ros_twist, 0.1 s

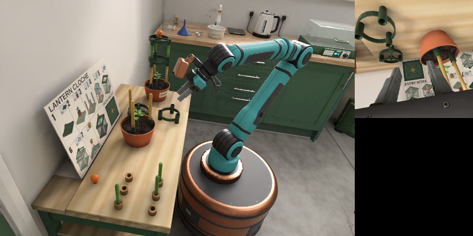R 350 164 201, 61 11 -79, -18 98 0, 45. Camera 282 994 675, 7 -81 -58, -98 -15 10

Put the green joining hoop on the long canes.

twist: {linear: {x: -0.066, y: -0.105, z: -0.187}, angular: {x: -0.02, y: -0.02, z: -0.54}}
gripper: {position: 0.045}
